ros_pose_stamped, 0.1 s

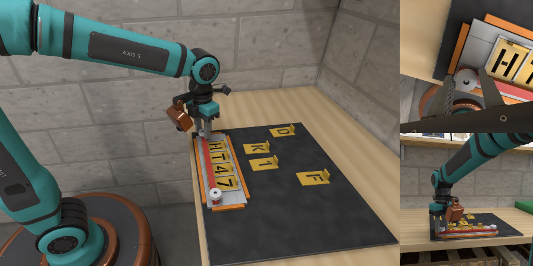R 451 308 46, 0 0 -100, 79 -61 0, 36. Camera 605 -293 507, -21 77 -60, 97 24 -3
pose: {position: {x: 0.4515, y: 0.3076, z: 0.0456}, orientation: {x: -0.897, y: -0.442, z: -0.001, w: 0.001}}
gripper: {position: 0.0360}

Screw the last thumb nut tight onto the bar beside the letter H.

pose: {position: {x: 0.4515, y: 0.3078, z: 0.0460}, orientation: {x: -0.867, y: -0.498, z: -0.002, w: 0.000}}
gripper: {position: 0.0420}
